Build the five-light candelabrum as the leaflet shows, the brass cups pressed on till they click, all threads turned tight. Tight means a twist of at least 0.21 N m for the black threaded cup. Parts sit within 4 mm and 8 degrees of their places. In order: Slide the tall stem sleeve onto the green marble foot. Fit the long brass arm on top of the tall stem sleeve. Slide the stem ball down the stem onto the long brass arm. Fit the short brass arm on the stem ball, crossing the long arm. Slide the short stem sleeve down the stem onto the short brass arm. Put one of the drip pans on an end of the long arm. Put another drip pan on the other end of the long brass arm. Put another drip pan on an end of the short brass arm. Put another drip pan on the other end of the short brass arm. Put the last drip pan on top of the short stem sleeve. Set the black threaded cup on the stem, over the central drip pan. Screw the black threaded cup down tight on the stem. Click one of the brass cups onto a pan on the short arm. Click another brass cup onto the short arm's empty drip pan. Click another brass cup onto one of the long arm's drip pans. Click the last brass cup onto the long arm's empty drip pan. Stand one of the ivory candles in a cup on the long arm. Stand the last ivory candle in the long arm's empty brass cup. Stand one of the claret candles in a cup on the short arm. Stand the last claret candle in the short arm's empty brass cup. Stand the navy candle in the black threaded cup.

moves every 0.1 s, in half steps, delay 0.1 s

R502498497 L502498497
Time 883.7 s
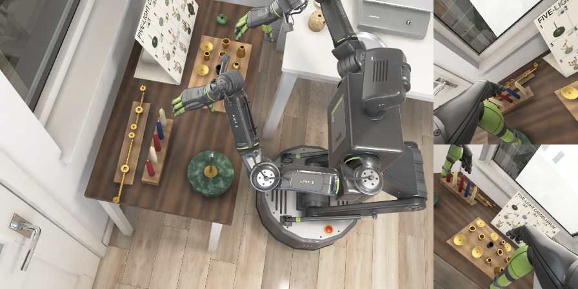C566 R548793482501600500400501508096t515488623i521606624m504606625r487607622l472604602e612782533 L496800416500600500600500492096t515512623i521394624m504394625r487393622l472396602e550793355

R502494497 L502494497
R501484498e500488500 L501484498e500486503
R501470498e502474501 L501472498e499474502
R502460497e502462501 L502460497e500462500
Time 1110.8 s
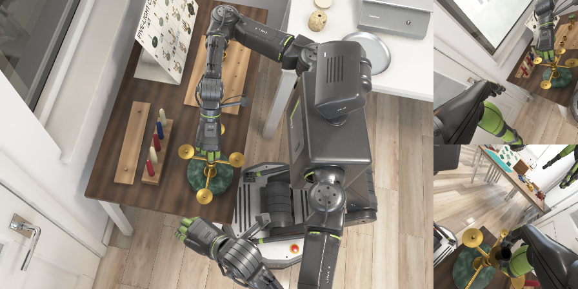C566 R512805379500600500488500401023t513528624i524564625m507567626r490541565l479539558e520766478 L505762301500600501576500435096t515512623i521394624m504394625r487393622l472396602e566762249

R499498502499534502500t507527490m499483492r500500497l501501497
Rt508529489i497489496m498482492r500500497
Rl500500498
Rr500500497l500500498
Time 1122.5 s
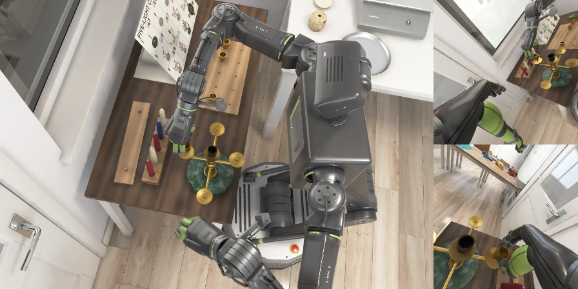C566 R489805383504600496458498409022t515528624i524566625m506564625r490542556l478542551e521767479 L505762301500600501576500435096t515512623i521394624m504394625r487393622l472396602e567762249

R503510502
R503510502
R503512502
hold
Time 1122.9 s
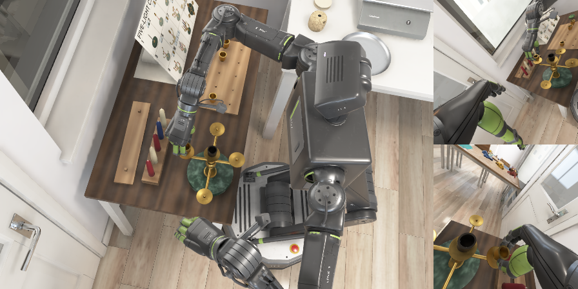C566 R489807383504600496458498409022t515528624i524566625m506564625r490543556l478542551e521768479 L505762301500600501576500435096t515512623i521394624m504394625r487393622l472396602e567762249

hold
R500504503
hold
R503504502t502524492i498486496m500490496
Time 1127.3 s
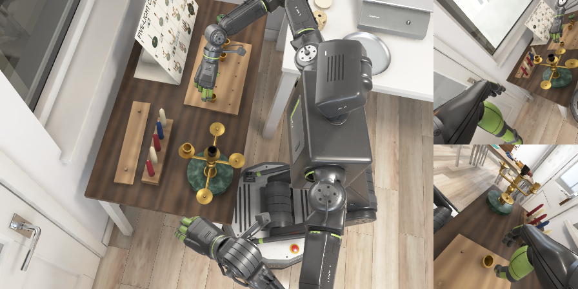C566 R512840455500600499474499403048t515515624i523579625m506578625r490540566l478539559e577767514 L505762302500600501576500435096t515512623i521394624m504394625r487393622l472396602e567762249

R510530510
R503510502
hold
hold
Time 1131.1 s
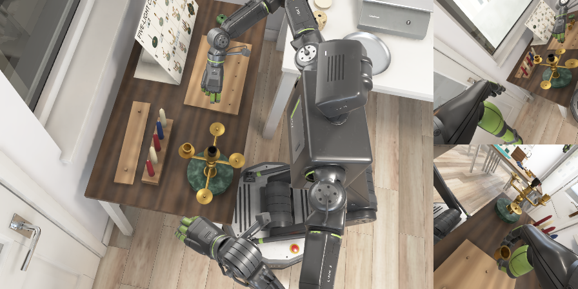C566 R517832444499600500494500400023t516528624i524566625m507565625r490540559l479540554e573768513 L505762302500600500576500435096t515512623i521394624m504394625r487393622l472396602e567762249

R520438418500468500500e439504485
R520436418500468500500m499490496r500501498l500501498
R520438418500470500500
R520438418500470500500
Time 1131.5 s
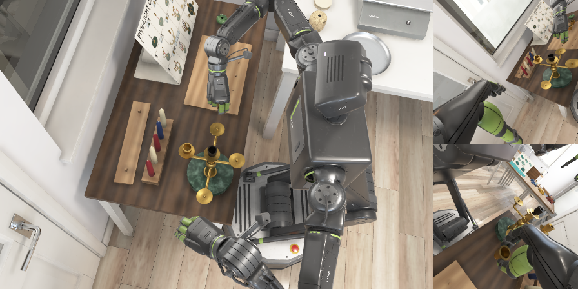C566 R521818426499600500518501402023t516528624i524566625m506565625r490541557l478541551e558770509 L505762302500600501576500435096t515512623i521394624m504394625r487393622l472396602e566762249

R522436417498468499500r499502499l500501499
R522438417500468497500
R520440418500468500500
R521448414500468500500
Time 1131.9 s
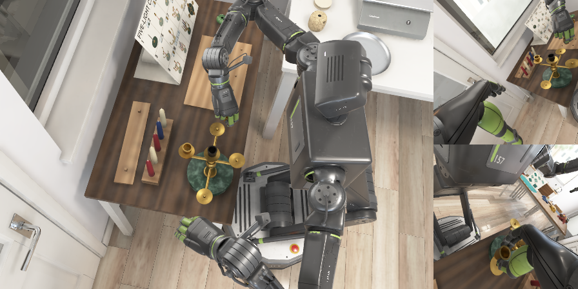C566 R525805408499600500541501409023t516528624i524566625m506565625r490543556l478542550e538770497 L505762302500600500576500435096t515512623i521394624m504394625r487393622l472396602e566762249

R525462409498468499500e409484411
R526478405498468499500e417488404
R527494403500468500500e424496394
R524504411500472500500e440502399 Le496502499
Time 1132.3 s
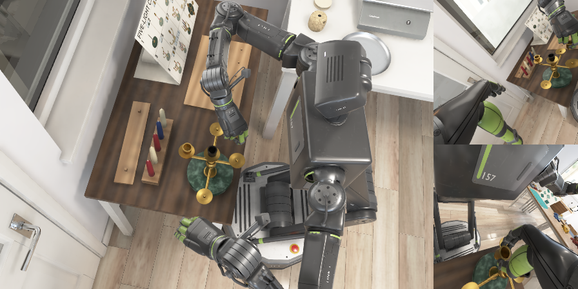C566 R530800389500600500560500420023t516528624i524566625m506565625r490543556l478542550e523767482 L505762301500600500576500435096t515512623i521394624m504394625r487393622l472396602e567762249

R519506427499478502500
R514502453497484500500
R507502483
hold
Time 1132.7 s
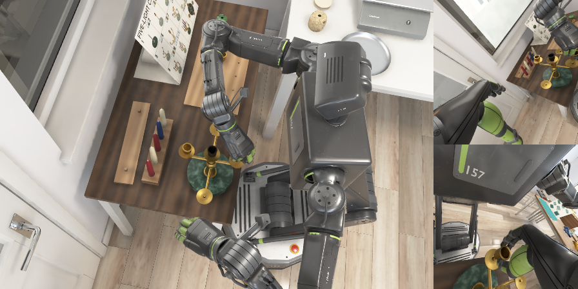C566 R533801375500600501571500430023t516528624i524566625m506565625r490543556l478542550e513768463 L505762301500600501576500435096t515512623i521394624m504394625r487393622l472396602e566762249

R502498504
hold
hold
hold
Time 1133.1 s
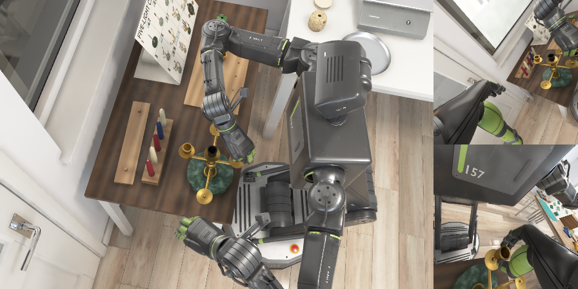C566 R533801375500600500571500430023t516528624i524566625m506565625r490543556l478542550e513768463 L505762301500600501576500435096t515512623i521394624m504394625r487393622l472396602e566762249

hold
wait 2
R498504503
R494510501
R496512502498500499500
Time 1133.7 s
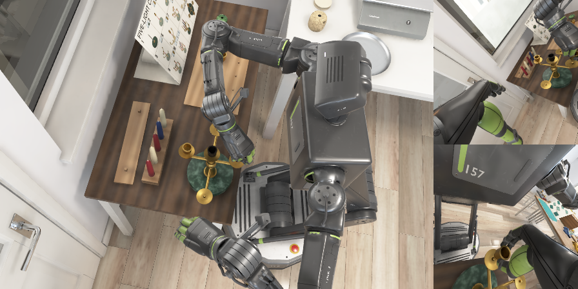C566 R533802375500600500571500430023t516528624i524566625m506565625r490543556l478542550e513768463 L505762301500600501576500435096t515512623i521394624m504394625r487393622l472396602e566762249

R499512502
R500510503
R502508501
R502508501
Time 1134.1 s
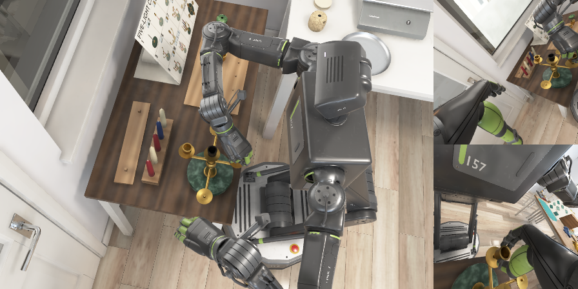C566 R532805375501600499571499430023t516528624i524566625m506565625r490543556l478542550e513771463 L505762301500600501576500435096t515512623i521394624m504394625r487393622l472396602e566762249

R502510501
R503512502
R503512502
hold
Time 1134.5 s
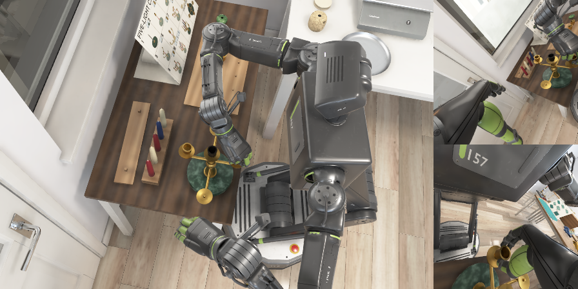C566 R532807375501600499571499430023t516528624i524566625m506565625r490543556l478542550e514772464 L505762301500600501576500435096t515512623i521394624m504394625r487393622l472396602e566762249

R500506503t501518494m500492497
hold
hold
R502508504t501522493i498488497m500489496l501500501
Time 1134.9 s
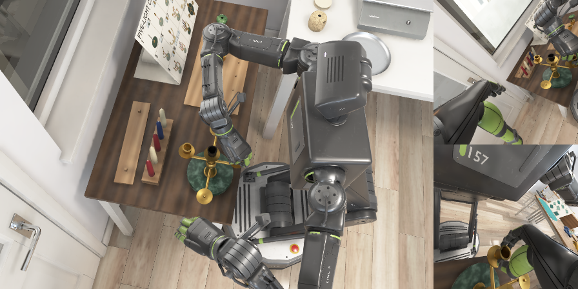C566 R532807375501600499571499430023t515528624i524566625m506565625r490543556l478542550e514773464 L505762301500600501576500435096t515512623i521394624m504394625r487393622l472396602e566762249

R502512504t504536484i497481493m499482492r500500501
R502516504t505542479i497477491m499478490
R500520503t506543478i497477491m499477490
R500524503r500500499
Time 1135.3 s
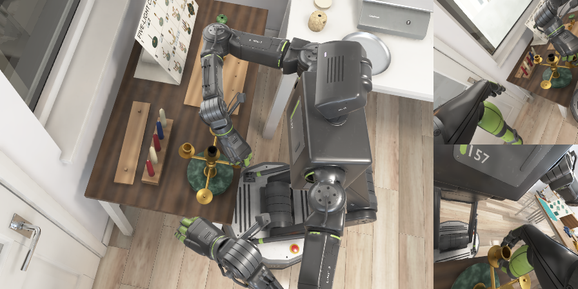C566 R532808375501600499571499430020t514529623i524565625m504564625r490543557l478542551e514773464 L505762301500600501576500435096t515512623i521394624m504394625r487393622l472396602e566762249

R502528504503500500500i497478492m502479489
R502530504m506481490
R502532504
hold
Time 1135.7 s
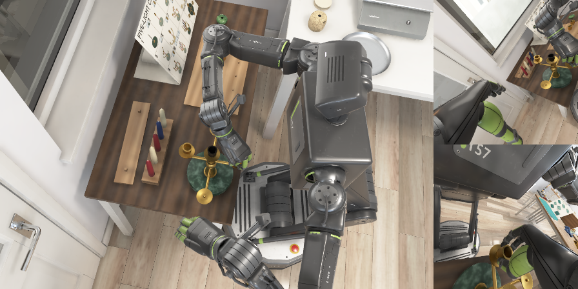C566 R532811375501600499571499430019t518529623i524566625m504561623r490543556l478542551e514775464 L505762301500600501576500435096t515512623i521394624m504394625r487393622l472396602e566762249

hold
hold
R504520508
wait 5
R504524508
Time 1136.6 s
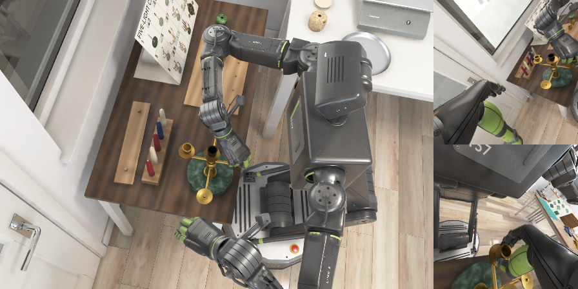C566 R531811375501600499571499429020t520529623i524566625m507561623r490543556l478542551e514775464 L505762301500600501576500435096t515512623i521394624m504394625r487393622l472396602e566762249

R504526508
R502528507
R502528507
hold
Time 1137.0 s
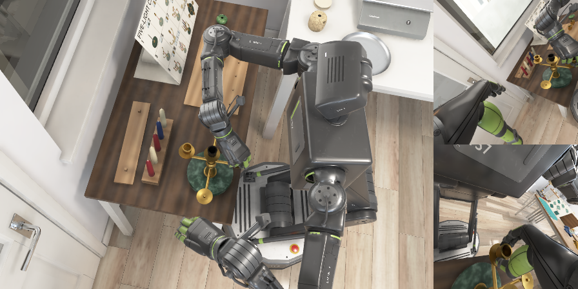C566 R532812375501600499571499429019t520529624i524566625m507561622r490543556l478542551e514775464 L505762301500600501576500435096t515512623i521394624m504394625r487393622l472396602e566762249

hold
R504516508t500524492i498488497m499490497
R504506508t500501500i500499500m500499500
R504498508t500498500i500502500m500502500
R502490507t500496500i500504500m501504500e498486503
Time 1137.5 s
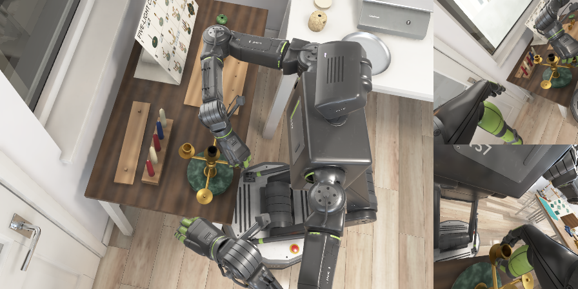C566 R532811375501600500571499430023t520527624i525567625m507563623r490543556l478542551e514775464 L505762301500600501576500435096t515512623i521394624m504394625r487393622l472396602e566763249

R504484505500500500500t499490500i500510500m501511501r500499502l500499501
R505476506t497488500i499514500m500515501r500500504l500500503
R505460506t497491500i499508500m499514501r500499504l500499504
R506448512t497496500i499502500m499506501r500497504
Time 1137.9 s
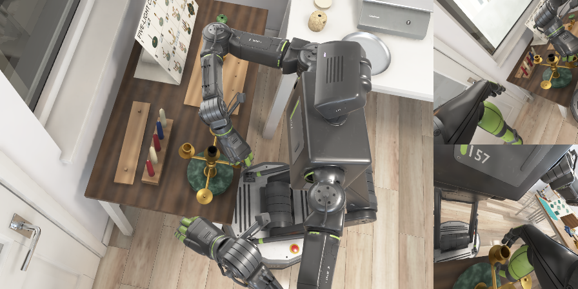C566 R532808376501600500571499430046t518517624i524579625m507576624r490542559l478541553e514773464 L505762302500600501576500435096t515512623i521394624m504394625r487393622l472396602e566763249

R514458542i500498500m499500501r500498504l501497504
R519478579500502500500t498500500r500499505l501498503
R516498599500504500500r500501503l501499503
R509510606500504500500r500500502e565504600
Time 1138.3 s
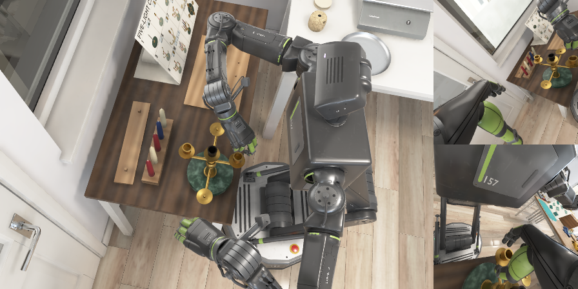C566 R534800387501600499570499429049t515515624i524578625m506579625r490540565l479539558e517769472 L505762301500600501576500435096t515512623i521394624m504394625r487393622l472396602e566763249

R506516606500504500500l500500501
R505518605
R503516604503504500500
R503516604
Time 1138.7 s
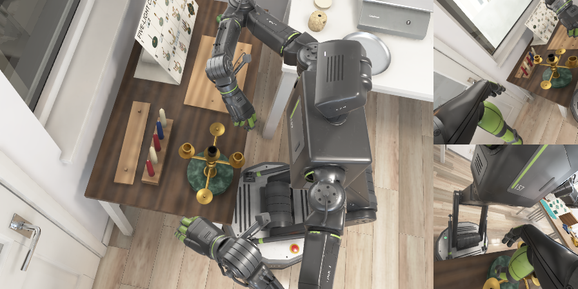C566 R535804413500600499568499426049t515515624i524578625m506578625r490540566l478539559e539771498 L505762301500600501576500435096t515512623i521394624m504394625r487393622l472396602e567762249

R503516604500504500500
R505516605
R505516605503504500500
R503516604503504500500
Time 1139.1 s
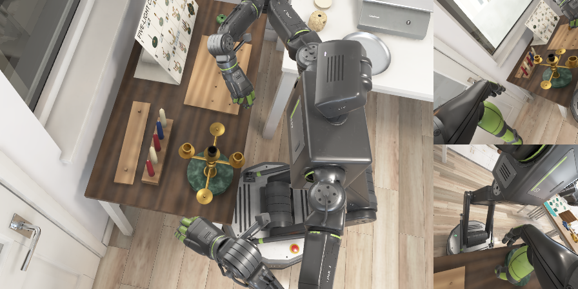C566 R536808436500600499565499424049t515515624i524578625m506578625r490540566l478539559e562768510 L505762302500600501576500435096t515512623i521394624m504394625r487393622l472396602e567762249

R503516604
R503516604500502500500
R501520603502504501500
R498524600502504501500
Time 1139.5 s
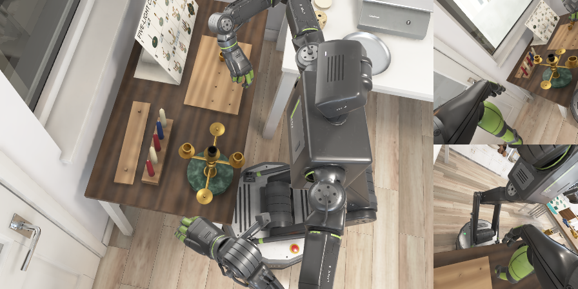C566 R536812459500600499563499423049t515515624i524578625m506578625r490540566l478539559e580762515 L505762302500600501576500435096t515512623i521394624m504394625r487393622l472396602e567762249

R489534596502504501500
R482544591
R478552588501504498500
R473556584
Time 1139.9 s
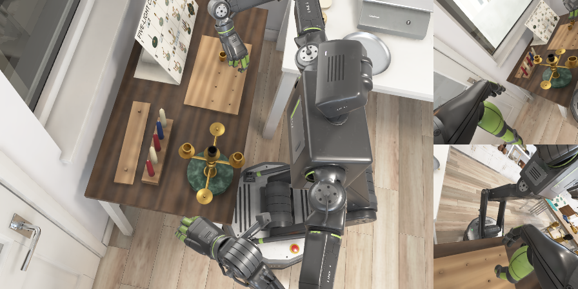C566 R532822480500600499561499421049t515515624i524578625m506578625r490540566l478539559e584761515 L505762302500600501576500435096t515512623i521394624m504394625r487393622l472396602e567762249

R472558581502502501500
R474558580502504501500
R475556581502504501500
R476554577502502501500
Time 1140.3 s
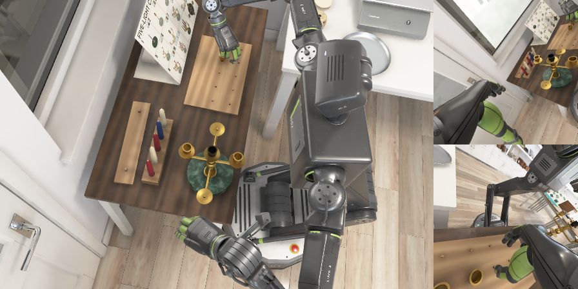C566 R527833496500600499559499419049t515515624i524578625m506578625r490540566l478539559e580764515 L505762302500600500576500435096t515512623i521394624m504394625r487393622l472396602e567762249

R480550555502502501500
R487542531
R494524511e487502498
hold
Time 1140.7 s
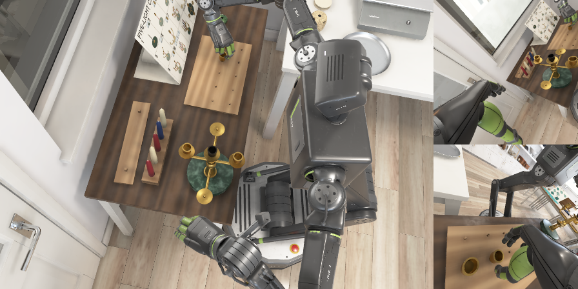C566 R524844506500600499558499419049t515515624i524578625m506578625r490540566l478539559e574769513 L505762302500600500576500435096t515512623i521394624m504394625r487393622l472396602e567762249

hold
hold
hold
hold
R501512498
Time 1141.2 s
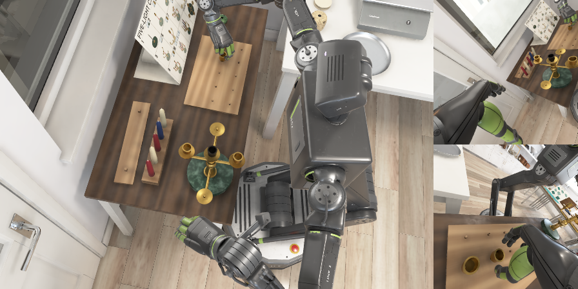C566 R524844506500600500558500419049t515515624i524578625m506578625r490540566l478539559e573769513 L505762302500600500576500435096t515512623i521394624m504394625r487393622l472396602e566762249

R502526497
R502530497
R501526498
R500514500
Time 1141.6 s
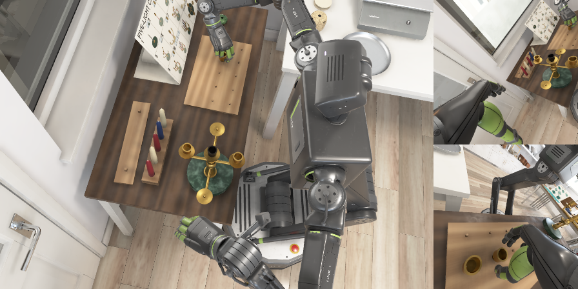C566 R524850506500600500558500419049t515515624i524578625m506578625r490540566l478539559e572771513 L505762302500600500576500435096t515512623i521394624m504394625r487393622l472396602e566762249

hold
hold
R501498498
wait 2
Rt500512500i500488500m500488500
hold
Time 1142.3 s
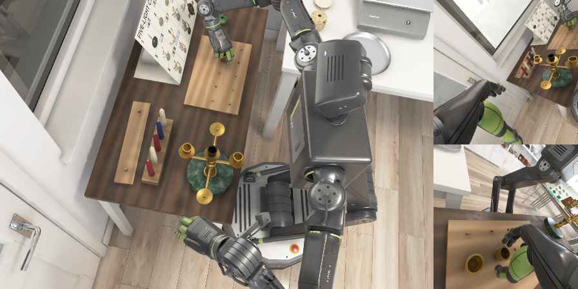C566 R524851506500600500558500419048t515515624i524578625m506578625r490540566l478539559e571771513 L505762302500600500576500435096t515512623i521394624m504394625r487393622l472396602e566762249

Rt500511500i500488500m500488500
Rt500509500
Rt500498500i500499500m500498500
Rt501505498i499497498m500497498r500500499
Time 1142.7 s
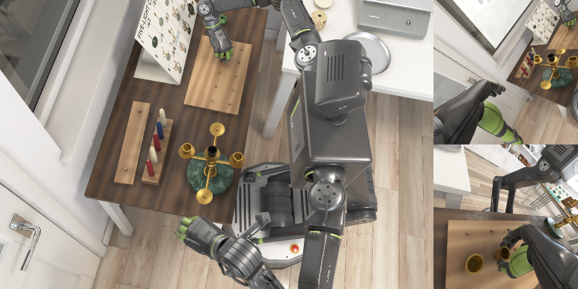C566 R524851506500600500558500419025t515526625i524566626m506566626r490540566l478539559e571771513 L505762302500600500576500435096t515512623i521394624m504394625r487393622l472396602e566762249

Rt502513496i499493498m500494497r500500497l501501498
Rt502519494i499491497m500492496
R502484497r500500497l501501497
R502458491t501518495i498490497m500491497r500500497
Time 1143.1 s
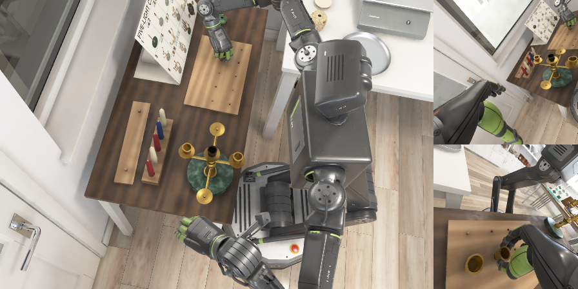C566 R524851506500600500558500419022t515527623i524565625m506565625r490540563l479540557e572770513 L505762302500600500576500435096t515512623i521394624m504394625r487393622l472396602e566762249

R501444471500504500500l500500498
R505444436500510500500r500500497l500500498
R506448410500514500500t502518495l500500498
R505450402500516500500r500501497l500501498
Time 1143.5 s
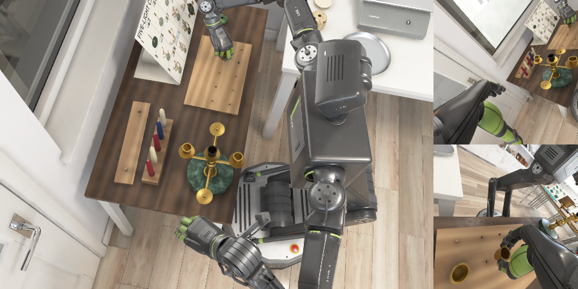C566 R524840496500600500554500416022t515527624i524564625m506565625r490540560l479540554e577766514 L505762302500600500576500435096t515512623i521394624m504394625r487393622l472396602e566762249

R505452399500516500500
R504454401500514500500r500501498l500501498
R505454402497514500500
R505452402497514500500
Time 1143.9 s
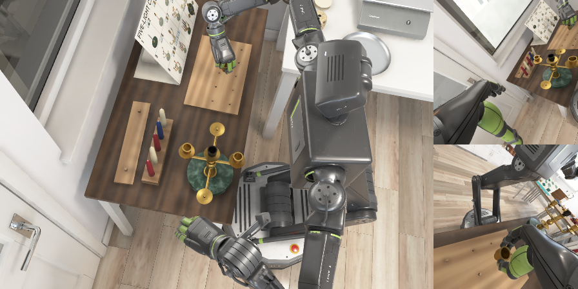C566 R525831477500600501546501411022t515527624i524564625m506565625r490541557l478541552e579764515 L505762302500600500576500435096t515512623i521394624m504394625r487393622l472396602e566762249

R505450402498514499500r500501499l500501499
R506448405498514499500
R506446408499516502500
R507446406499516502500r499502499
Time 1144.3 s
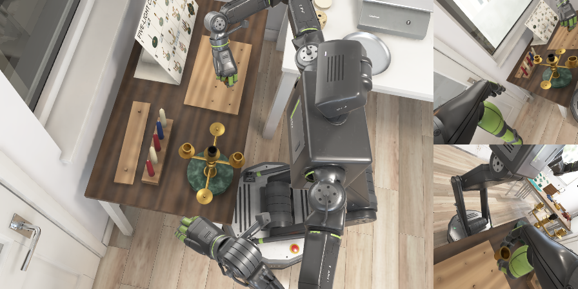C566 R526819453500600501535501406022t515527624i524564625m506565625r490542556l478542551e576765514 L505762302500600500576500435096t515512623i521394624m504394625r487393622l472396602e566762249

R507448406498514499500
R507448406498514499500e444502488
R506446408499516502500
R507446406500516500500
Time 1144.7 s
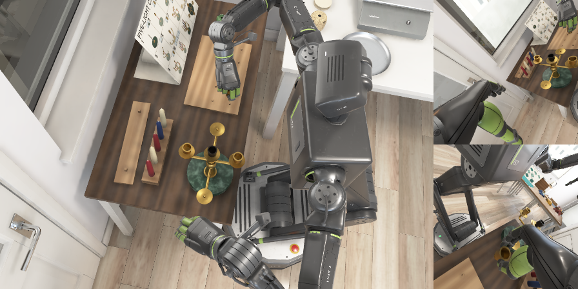C566 R527809435500600500526501403022t515527624i524564625m506564625r490543555l478542551e568766512 L505762302500600500576500435096t515512623i521394624m504394625r487393622l472396602e566762249

R507448406498514499500
R507448406497514500500
R506446408497516500500
R509446407498516499500e408470442
